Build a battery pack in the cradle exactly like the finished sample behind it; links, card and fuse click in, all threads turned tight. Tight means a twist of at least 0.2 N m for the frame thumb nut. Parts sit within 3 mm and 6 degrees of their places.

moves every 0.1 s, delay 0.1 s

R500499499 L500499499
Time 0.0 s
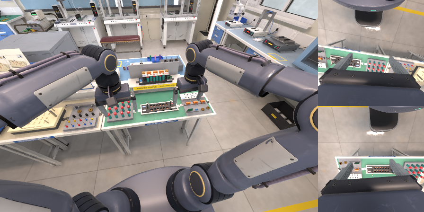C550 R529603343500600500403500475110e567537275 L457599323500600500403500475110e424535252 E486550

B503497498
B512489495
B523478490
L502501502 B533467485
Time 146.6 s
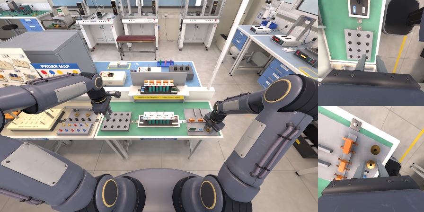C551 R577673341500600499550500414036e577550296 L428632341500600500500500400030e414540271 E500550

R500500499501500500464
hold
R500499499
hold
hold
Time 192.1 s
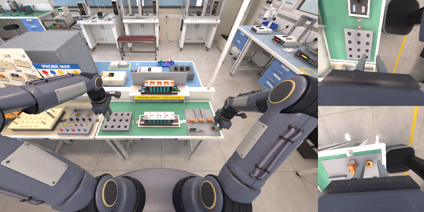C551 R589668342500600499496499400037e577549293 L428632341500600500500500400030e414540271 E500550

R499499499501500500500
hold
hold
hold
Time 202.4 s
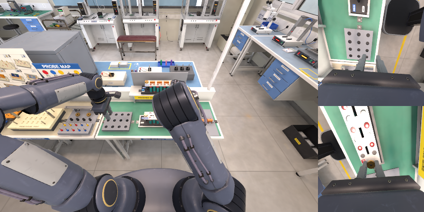C551 R519654358500600499530501595023e506555293 L428632341500600500500500400030e415540271 E500550

R501500499500536499500
hold
hold
R501500499500500500500
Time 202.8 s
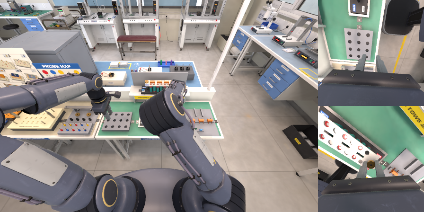C551 R519654358500600499574501567023e499559292 L428632341500600500500500400030e415540271 E500550

R501500499500500500511
R501500499500501500500
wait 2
R501500499500495500500
R501500499500476500500
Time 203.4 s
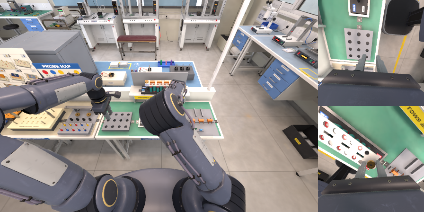C551 R519654358500600499574500567034e499559292 L428632341500600500500500400030e415540271 E500550

R501500499500455500500
R501499499500443500500
R501499499500441501500
R501499499500440501500e523488505
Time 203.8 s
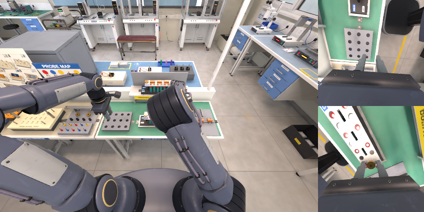C551 R519654358500600499521501598034e508554293 L428632341500600500500500400030e415540271 E500550

R501499499500440501500
R500499499500440500500
R501499500500441500500
R501499499500439500500
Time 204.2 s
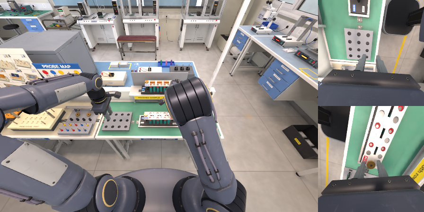C551 R519654358500600499450501587034e515550295 L428632341500600500500500400030e415540271 E500550

R501499499500439501500
R500500499500440501500e523496506
R501500499500441501500
R500499499500442500500
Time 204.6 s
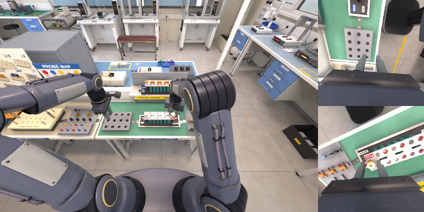C551 R519655358500600499400500508034e527547297 L428632341500600500500500400030e414540271 E500550

R501499499500440500500
R500499499500440500500
R501499499500441501500
R501499499500440501500e519501506
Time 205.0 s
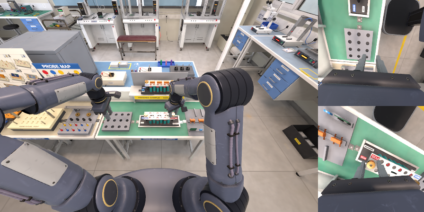C551 R519654358500600499427500431034e537547300 L428632341500600500500500400030e415540271 E500550

R501500499500440500500
R500500499500441500500
R500499499500440500500
R501499499500441501500
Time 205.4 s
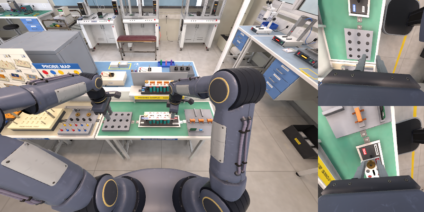C551 R519655358500600499493499400034e543547302 L428632341500600500500500400030e415540271 E500550

R501499499500439501500
R501500499500439501500
R500499499500440500500e514506505
R500499499500440500500
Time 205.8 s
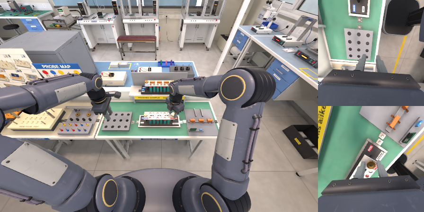C551 R519655358500600499577499437034e552550304 L428632341500600500500500400030e414540271 E500550

R500499499500445501466
R501500499500463501500
hold
hold
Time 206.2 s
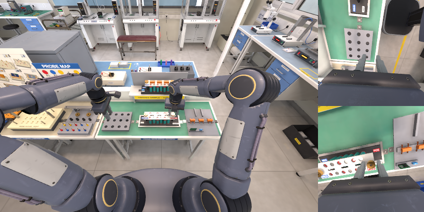C551 R519654358500600499600500493034e557551306 L428632341500600500500500400030e414540271 E500550

R500499499500504500500
R500499499500524500500
R500499499500546500500
R500499499500558499500
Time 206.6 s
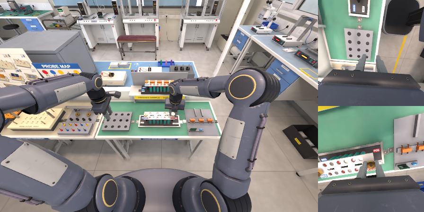C551 R519654358500600499599500483023e556551305 L428632341500600500500500400030e414540271 E500550

R500499499500560499500e479494495
R500499499500559499500
R500499499500559499500
R500499499500561499500
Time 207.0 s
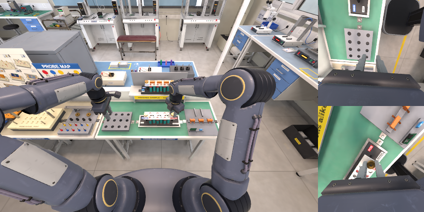C551 R519654358500600499545499411023e547548303 L428632341500600500500500400030e414540271 E500550

R500499499500559499500
R500499499500560499500
R500500499500559499500e477499495
R500500499500559500500
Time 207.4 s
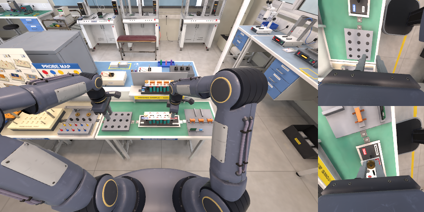C551 R519654358500600499473499404023e542547301 L428632341500600500500500400030e414540271 E500550

R500500499500559500500
R500500499500561499500
R500500499500561499500e474502495
R500500499500560500500
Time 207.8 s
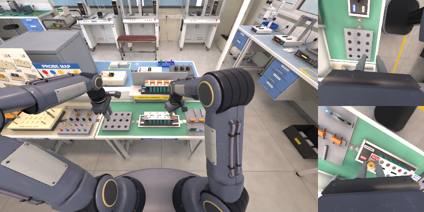C551 R519654358500600499406500466023e530547298 L428632341500600500500500400030e414540271 E500550

R501500499500560500500
R501500499500560499500e473506495
R501500499500559499500
R501500499500559499500
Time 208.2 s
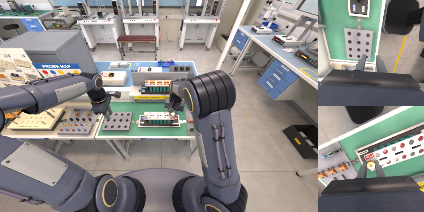C551 R519654358500600499413500548023e520549296 L428632341500600500500500400030e415540271 E500550

R501500499500559499500
R501500499500560499500
R501500499500560499500e471513497
R501500499500560499500
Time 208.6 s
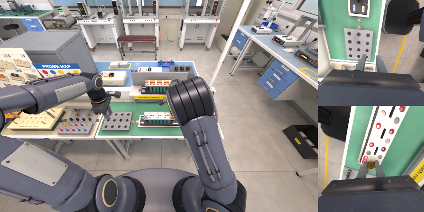C551 R519654358500600499467501594023e513551294 L428632341500600500500500400030e415540271 E500550

R501500499500559499500
R501500499500560499500
R501500499500557499500
R501500499500535499500
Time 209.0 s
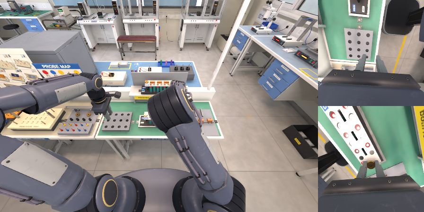C551 R519655358500600499557501582023e501558292 L428632341500600500500500400030e415540271 E500550

R501500499500515500500
hold
hold
R501500499500501500511
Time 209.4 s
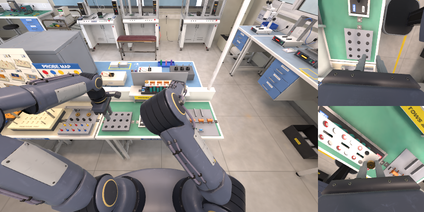C551 R519655358500600499574500567023e500559292 L428632341500600500500500400030e415540271 E500550

hold
R501500499500500500500
R501500499500495500500
R501499499500476500500e506497501
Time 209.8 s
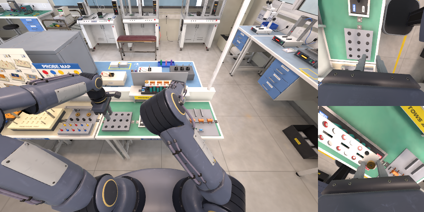C551 R519655358500600499573500568034e500559292 L428632341500600500500500400030e415540271 E500550

R501499499500455500500
R501499499500443501500
R501499499500440501500
R501499499500440500500
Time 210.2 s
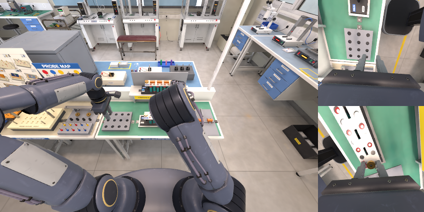C551 R519655358500600499521501598034e505555293 L428632341500600500500500400030e415540271 E500550

R501499499500440500500
R501499499500441501500e522491506
R501499499500441501500
R500499499500441500500
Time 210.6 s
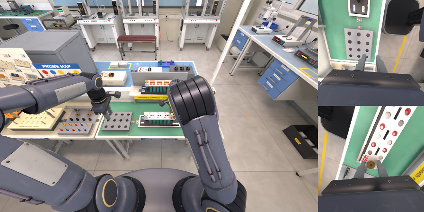C551 R519655358500600499433500574034e517550295 L428632341500600500500500400030e415540271 E500550

R500499499500440500500
R501500499500440501500
R501500499500441501500
R501499499500441500500
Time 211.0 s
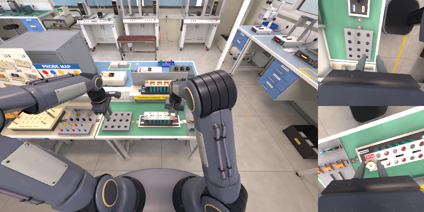C551 R519655358500600499400500509034e525548297 L428632341500600500500500400030e415540271 E500550

R500499499500440500500e520500506
R501499499500440500500
R501499499500441501500
R501499499500440501500
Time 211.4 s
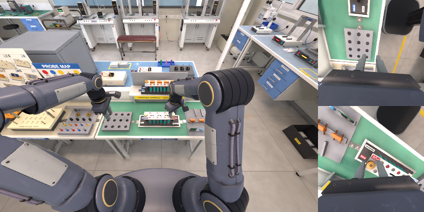C551 R519655358500600499427500431034e534547299 L428632341500600500500500400030e415540271 E500550

R500500499500440500500
R500500499500440500500e517503506
R500499499500440500500
R501499499500440501500
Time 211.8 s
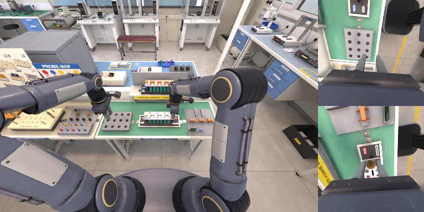C551 R519655358500600499503499400034e543547302 L428632341500600500500500400030e415540271 E500550

R501499499500440501500
R501500499500440501500
R500499499500440500500
R500499499500441500500e513505506
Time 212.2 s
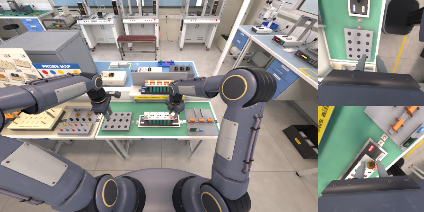C551 R519655358500600499577499436034e551549304 L428632341500600500500500400030e414540271 E500550

R501499499500444501466
R501500499500463501500
R501500499500485500500
hold
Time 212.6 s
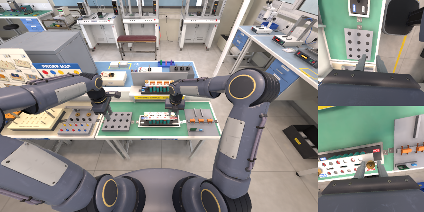C551 R519655358500600499600500495030e556551306 L428632341500600500500500400030e414540271 E500550

R500499499500504500500
R500499499500524500500
R500500499500546500500
R500500499500558500500
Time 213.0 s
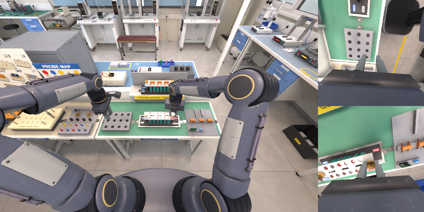C551 R519655358500600499597500475023e556551306 L428632341500600500500500400030e414540271 E500550

R500500499500560499500
R500500499500559499500e479495494
R500500499500559499500
R500500499500560499500
